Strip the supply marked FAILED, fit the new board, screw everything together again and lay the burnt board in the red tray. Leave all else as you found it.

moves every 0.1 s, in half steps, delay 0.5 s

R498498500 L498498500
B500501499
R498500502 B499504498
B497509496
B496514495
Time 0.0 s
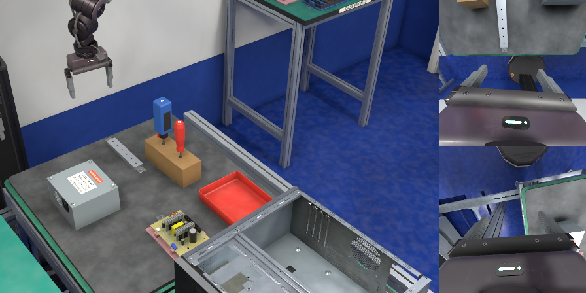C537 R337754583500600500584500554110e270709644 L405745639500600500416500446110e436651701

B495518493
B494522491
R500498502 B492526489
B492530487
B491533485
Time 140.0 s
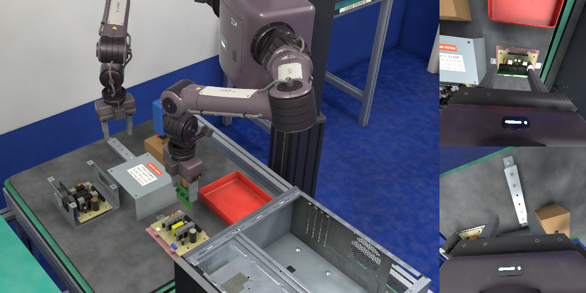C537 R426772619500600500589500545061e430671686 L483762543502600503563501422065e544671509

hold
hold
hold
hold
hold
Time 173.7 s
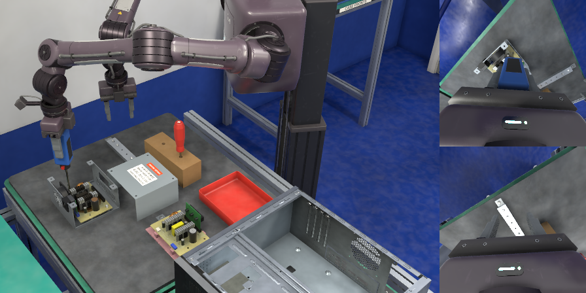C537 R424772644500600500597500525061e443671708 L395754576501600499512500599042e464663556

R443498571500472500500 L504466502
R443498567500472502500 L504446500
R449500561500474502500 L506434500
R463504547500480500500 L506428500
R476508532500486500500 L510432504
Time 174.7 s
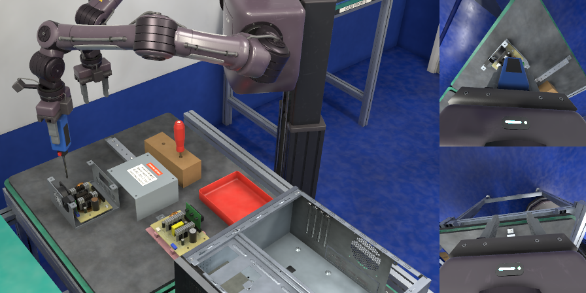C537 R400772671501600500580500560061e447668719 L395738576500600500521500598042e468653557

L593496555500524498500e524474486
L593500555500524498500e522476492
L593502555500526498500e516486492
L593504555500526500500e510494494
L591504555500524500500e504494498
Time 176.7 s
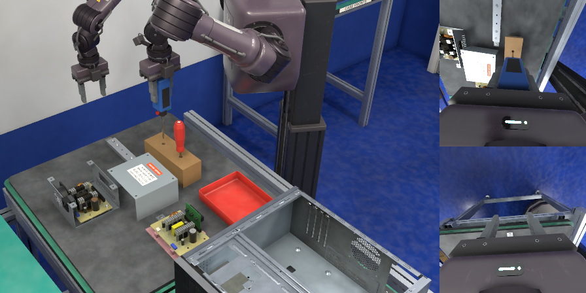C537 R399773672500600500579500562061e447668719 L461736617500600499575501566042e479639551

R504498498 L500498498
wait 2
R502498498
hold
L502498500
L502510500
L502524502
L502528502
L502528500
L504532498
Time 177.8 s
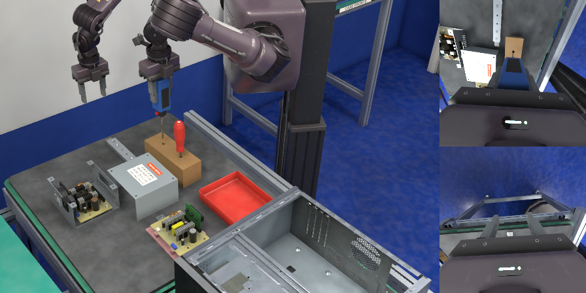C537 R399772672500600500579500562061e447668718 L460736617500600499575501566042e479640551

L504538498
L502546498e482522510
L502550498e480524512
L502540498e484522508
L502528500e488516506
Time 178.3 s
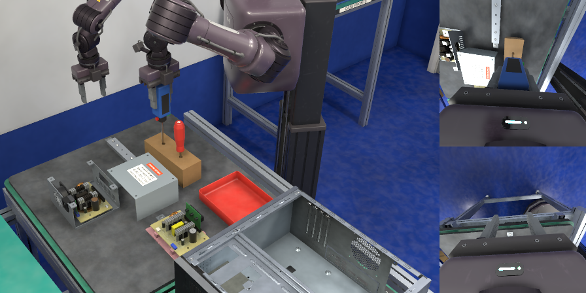C537 R399772672500600500579500562061e447668718 L460743618501600499575500566042e475644552

L502512500e494508504
Le498502500
hold
hold
L502498498
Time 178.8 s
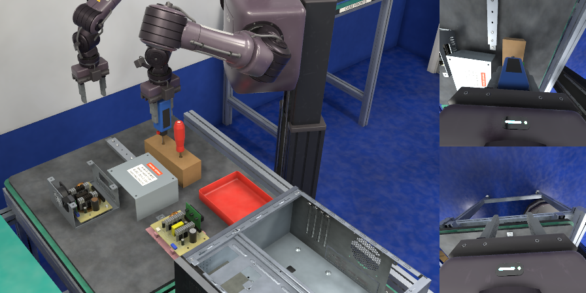C537 R399773672500600500579500562061e447669718 L460756618501600499575500566042e470650555

hold
hold
L502498500500500500524
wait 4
L502500498
L502496498
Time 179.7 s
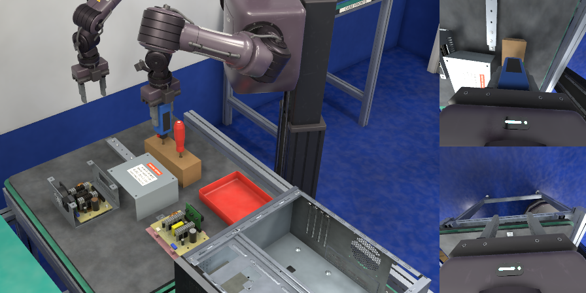C537 R399772672500600500579500562061e447668718 L460757618501600499575500566042e470650555

L502474498
L502448498
L502424500e530460486
L502410500e536454485
L496418494e534462485
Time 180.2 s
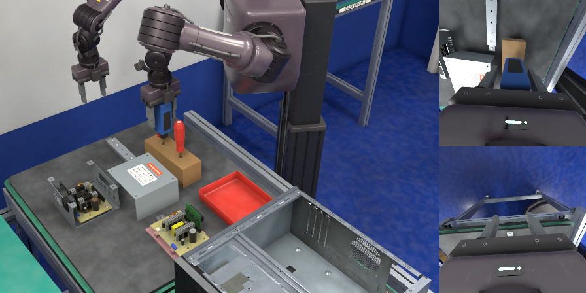C537 R399772672500600500579500562061e447669718 L460757618501600499575500566066e470650555

L484438488e526474484
L460466473500502500500e516490486
L437490461500502500460e506502486
L421512449500502500460e498512490
L415526445500502500460e490518494
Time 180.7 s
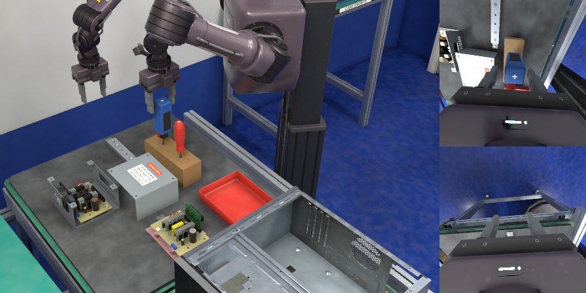C537 R399772672500600500579500562061e447668718 L460739617500600499575500566066e479640551

L415536445500502502500e482524500
L415540447500502502500e476526504
L417544447500502502460e474528510
L417548449500502502472e472530516
L419550449500502502500e466546513
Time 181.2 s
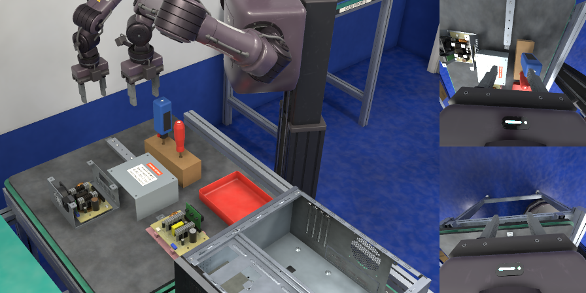C537 R399773672500600500579500562061e447669718 L444735608501600499576500565066e480641547

L419552449500502502500e462560511
L421556451500502502500e460570515
L423558453500502502500e460568525
L431558457500502502500e462570531
L441554463500502502500e467566536
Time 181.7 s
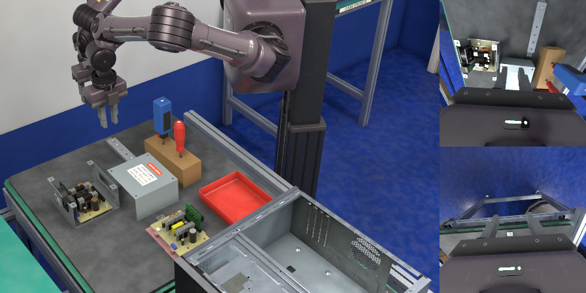C537 R399772672500600500579500562061e447668718 L420747593501600500577500564017e474649549

L458544475e476556532
L478530488e484544522
L494516496
hold
hold
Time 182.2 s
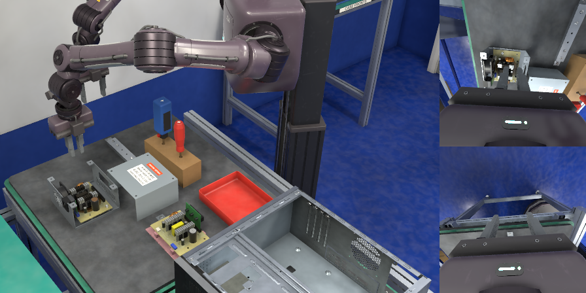C537 R399772672500600500579500562061e447668719 L399763579501600500578499562017e464667554

L502498500
hold
hold
hold
hold
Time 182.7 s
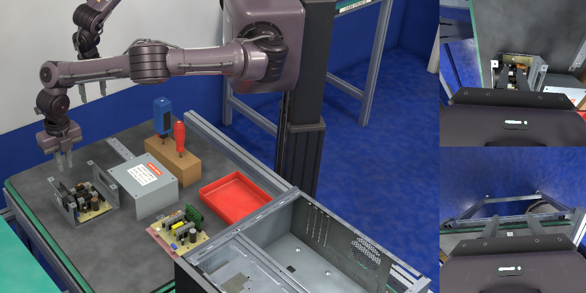C537 R399772672500600500579500562061e447668719 L395769576500600500578500562017e463672556

L504498500
hold
L504498500
hold
L504498500
hold
L504498500
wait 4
L506522500
L506546500500502500500
L504560498
L502562500
L504560500
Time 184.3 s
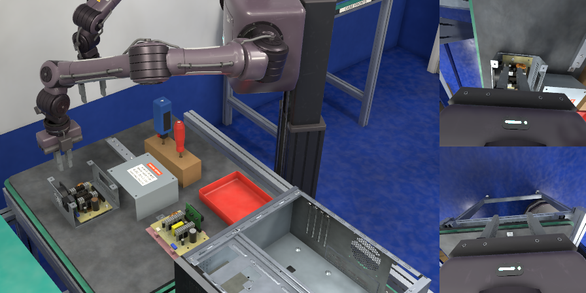C537 R399772672500600500579500562061e447668719 L394769576500600500578500562017e463672556

L504554500
L504542498
L504528500
L504512500e496524512
L504502500
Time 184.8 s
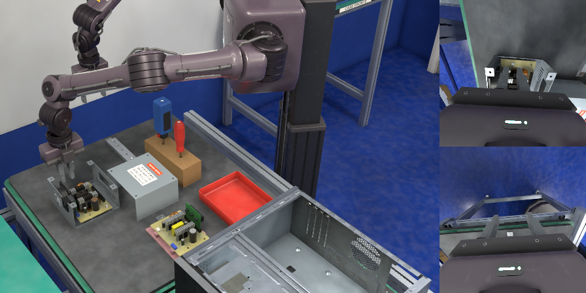C537 R398772672500600500579500562061e447668719 L395782577500600500579500561017e461681559

hold
hold
L504498500500500500483
hold
hold
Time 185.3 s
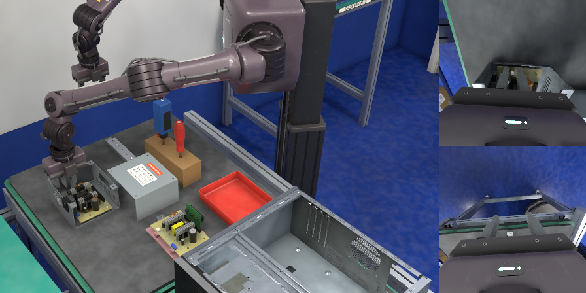C537 R399772672500600500579500562061e447668719 L395791577500600500579500561017e461687560

hold
hold
hold
hold
L504490498
L504484498
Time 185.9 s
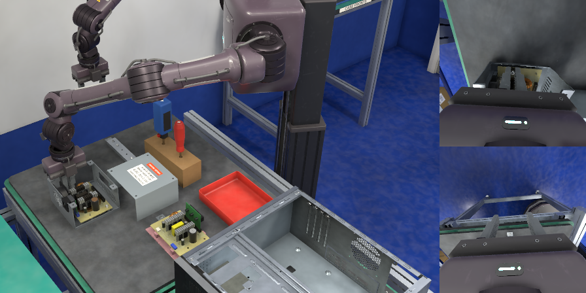C537 R399772672500600500579500562061e447668719 L395791576500600500579500561008e461687560

L504478498
L504476500
hold
hold
hold
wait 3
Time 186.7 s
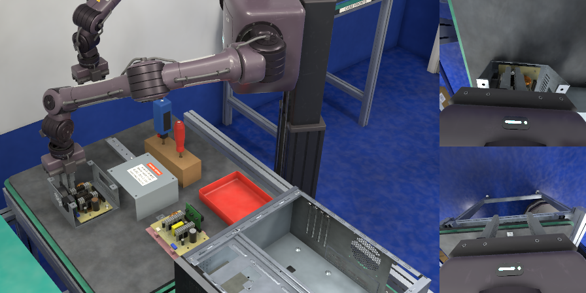C537 R399772672500600500579500562061e447668719 L395787576500600500579500561008e461685559

L504472500
L504446500
L504424498
L506416502500502500500
L512426514500514500500
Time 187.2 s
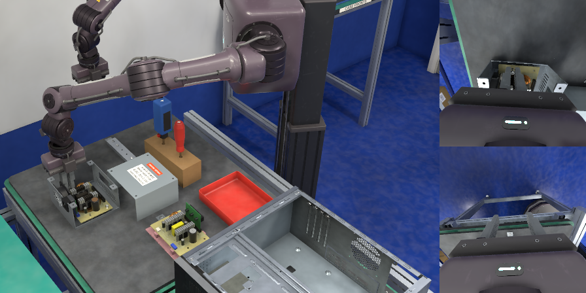C537 R399772672500600500579500562061e447668719 L395787576500600500579500561008e461685559

L522448528500528498500
L535472547500548498500
L545488563500564500500e502472508
L549500571500572500500e498476518
L549508573500576500500e496484522
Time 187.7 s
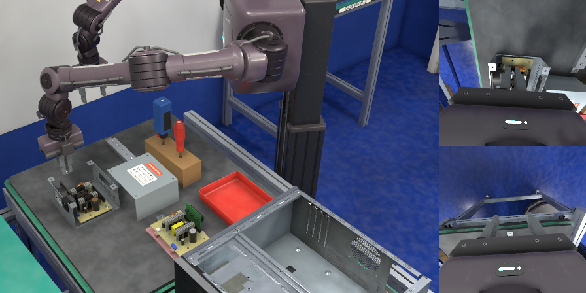C537 R399772672500600500579500562061e447668719 L395769578499600500582500558008e463674554

L549514575500576500500e492494528
L551520573500576500500e492494530
L551526573500576500500e489496538
L551530573502576500500e487502544
L551536575502576500500e487504550
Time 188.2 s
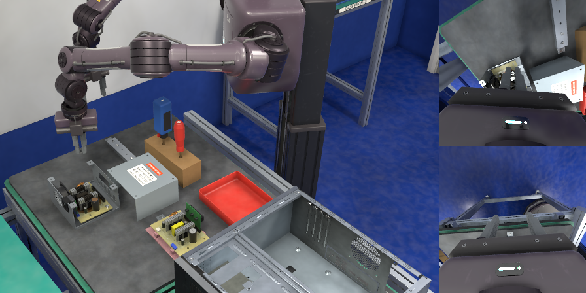C537 R399772672500600500579500562061e447668719 L406766595500600500600500502008e464666556

L549542573500574500500e487510554
L543550565500566500500e487520554
L539556555500556500500
L525548534502538500500
L512536516502518500500
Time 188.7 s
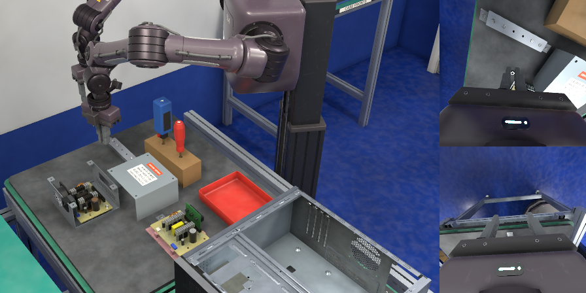C537 R399772672500600500579500562061e447668719 L419774615500600500575500434008e461665566

L506518502e496524504
L504504498
L502498498500500502500
hold
L502498500500500500500
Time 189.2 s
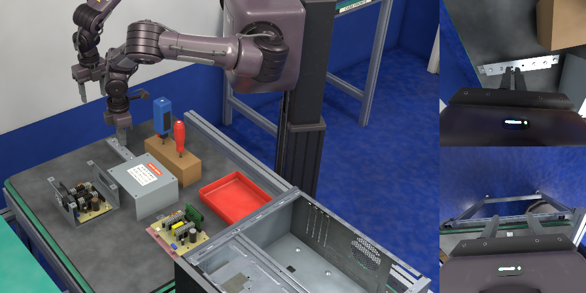C537 R399772672500600500579500562061e447668718 L427787628500600500540500408008e458671577

L502498498
hold
hold
hold
hold
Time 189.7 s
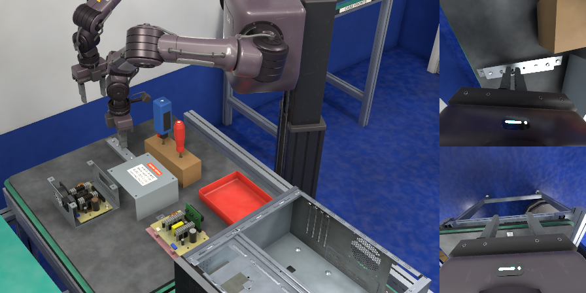C537 R399772672500600500579500562061e447668718 L427788628500600500540500408008e458672577

hold
L500498498
hold
hold
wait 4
L502508498
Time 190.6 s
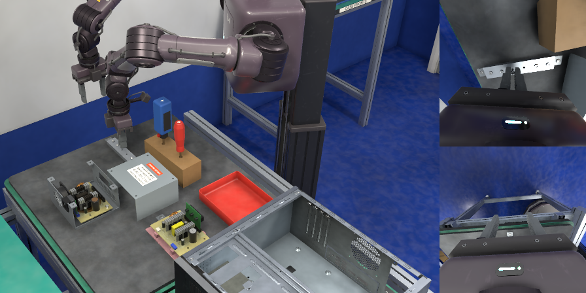C537 R399772672500600500579500562061e447668718 L427788628500600500540500408008e458672577

L502514498
L502514498
L502512498e498522498
L502510498e498524494
L502506498e498518494
L502502498e498512496
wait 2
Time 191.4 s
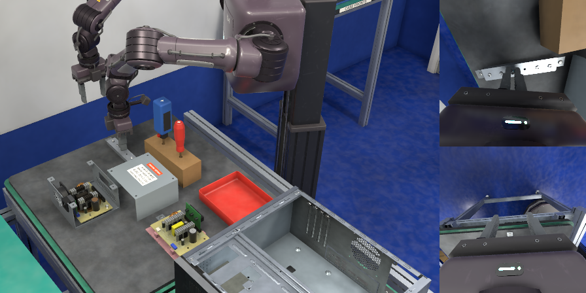C537 R399773672500600500579500562061e447668718 L427791628500600500540500408008e458675577

hold
hold
L502498498
hold
hold
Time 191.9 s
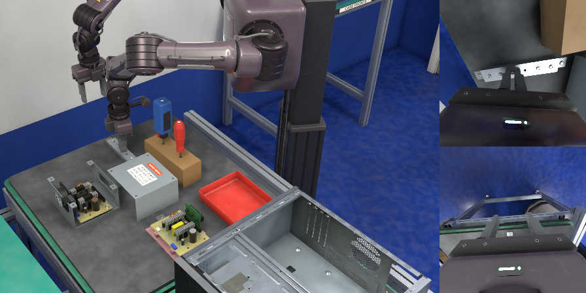C537 R399773672500600500579500562061e447668718 L427792628500600500540500408008e457678576

hold
L502498498500500500510
L502498498500500500509
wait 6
L502494498
L504482498
L504468490
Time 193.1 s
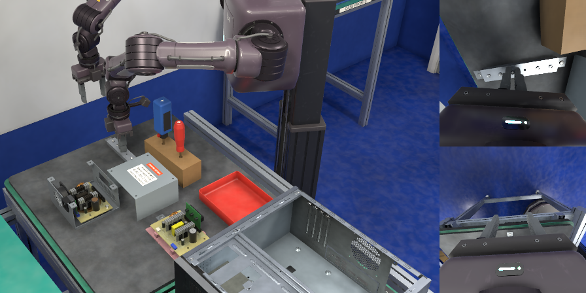C537 R399772672500600500579500562061e447668718 L427792628500600500540500408017e457678576

L502456474500498500500
L501450454500494500500
L499450434500492500500
L497452416500492500500
L497458406500490500500
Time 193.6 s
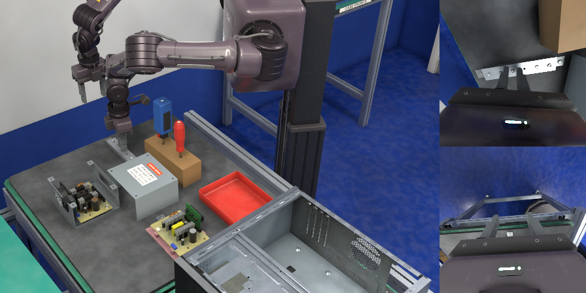C537 R399773672500600500579500562061e447668718 L427788627500600500540500408017e458675574

L497464404500490500500e531470430
L497468404500490500500e533474436
L497472406500490500500e535494433
L497476404500488500500e537506433
L497480402500488500500e537508441
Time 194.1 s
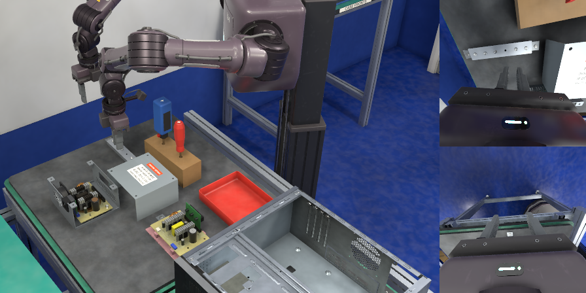C537 R399772672500600500579500562061e447668718 L426776609500600500546500411017e463666557

L498482400500490500500e539514443
L497486404500490500500
L497494416498490500500
L499502434498492500500
L499510458e508520486
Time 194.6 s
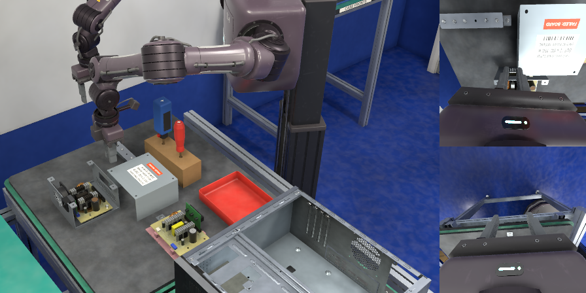C537 R399772672500600500579500562061e447668718 L425768582499600500555501417017e474663538

L500510476500498500500e502528490
L502506490e496514500
Le494506504
hold
hold
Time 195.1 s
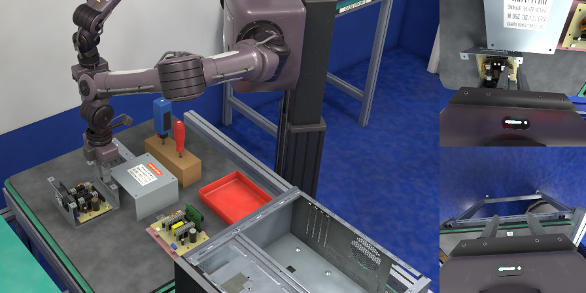C537 R399772672500600500579500562061e447668718 L424768562500600500561500421017e483666528

hold
hold
hold
L502498504
hold
hold
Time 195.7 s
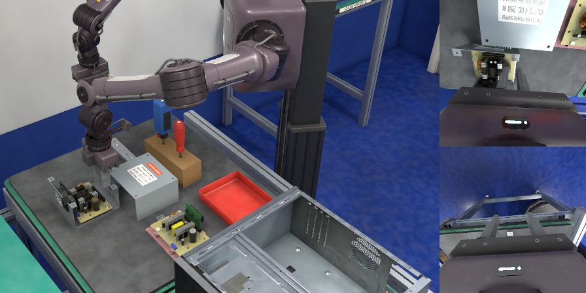C537 R399772672500600500579500562061e447668718 L424769560500600500562500421017e483668527

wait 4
L502520500
L502544500
L502560500
L502562500
L504560500
L502554500
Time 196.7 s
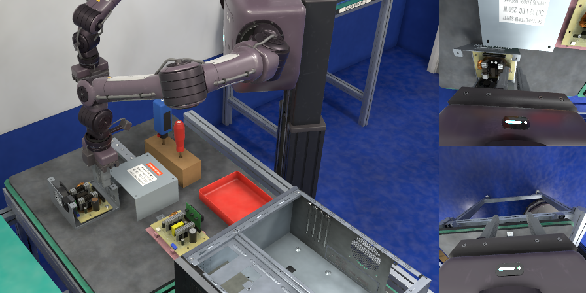C537 R399772672500600500579500562061e447668718 L424771561500600500562500421017e483669527

L502542500
L502528502
L502512502
Le492496510
hold
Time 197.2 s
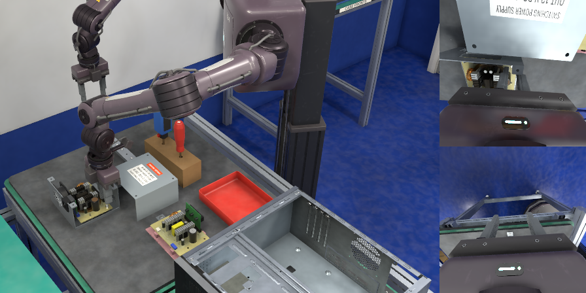C537 R399772672500600500579500562061e447668718 L424787560500600500562500421017e479677529

hold
hold
L502498500500500500483
hold
hold
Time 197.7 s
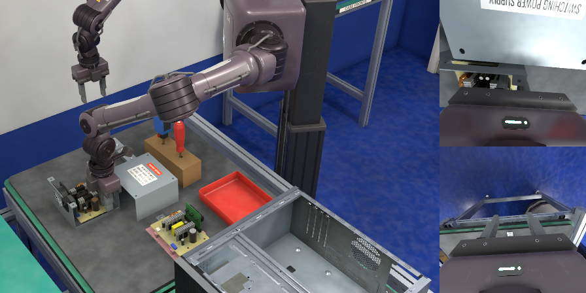C537 R399773672500600500579500562061e447668718 L424791561500600500562500421017e478678530

hold
hold
L502500500
L502498500
L502492500
L502484500
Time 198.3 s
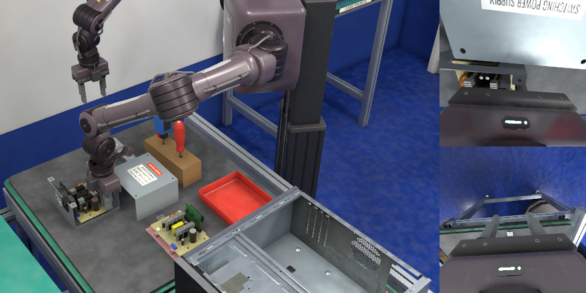C537 R399772672500600500579500562061e447668718 L424791561500600500562500421008e478678530

L502480500
L502482500
L502490502
hold
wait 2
L504498500
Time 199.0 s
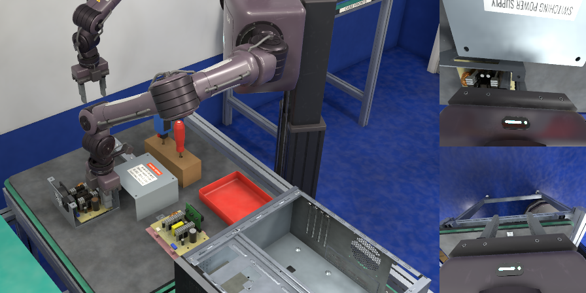C537 R399772672500600500579500562061e447668718 L424788560500600500562500421008e479677530

hold
hold
hold
L502476500
L502452502
L502430502
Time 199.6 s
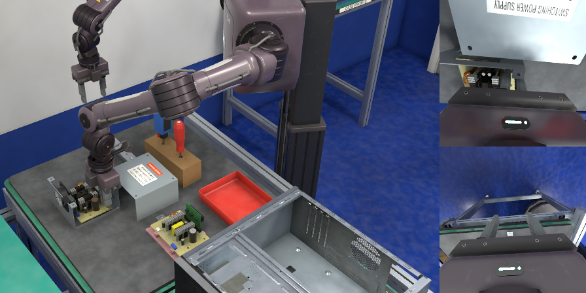C537 R399772672500600500579500562061e447668718 L424787561500600500562500421008e479677529

L504422502
L504430510500504498500
L504448522498508498500
L507470548498516500500
L509486574500526500500
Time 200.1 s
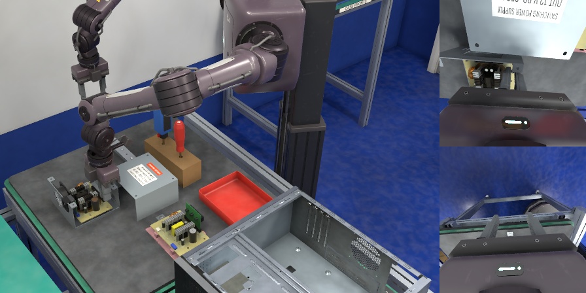C537 R399772672500600500579500562061e447668718 L424778561500600500562500421008e481672528

L513500590500532500500e461494541
L513508598500536500500e455496551
L514516600500536500500e453502559
L513522598500536500500
L513526596502536500500
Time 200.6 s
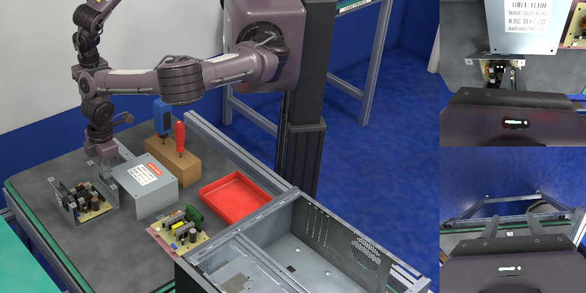C537 R399772672500600500579500562061e447668718 L425767571500600500551500414008e480667530

L513530596502534500500
L513536594500534500500
L513542588500532500500
L511548576502528502500
L509550560502522502500
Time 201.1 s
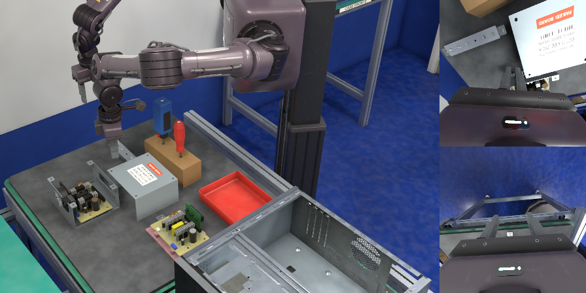C537 R399773672500600500579500562061e447668718 L428772598500600499519499402008e468668546

L507542536500514500500e487524544
L504530516500506500500e492516526
L502514502e498510510
hold
hold
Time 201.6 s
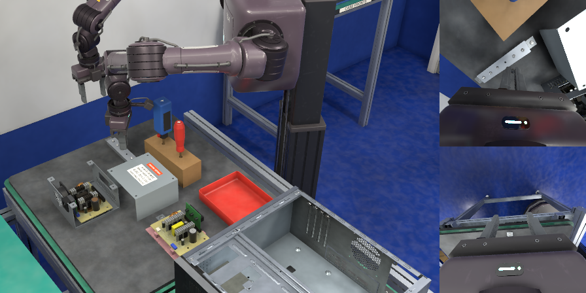C537 R399772672500600500579500562061e447668718 L430784620500600500491500400008e460676564

hold
hold
hold
hold
hold
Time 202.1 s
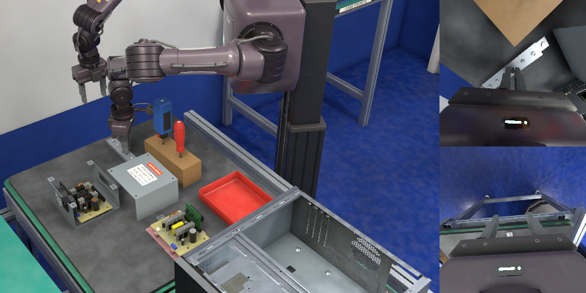C537 R399772672500600500579500562061e447668719 L430788622500600500489500401008e459678567

hold
hold
hold
L504500498
L504500496
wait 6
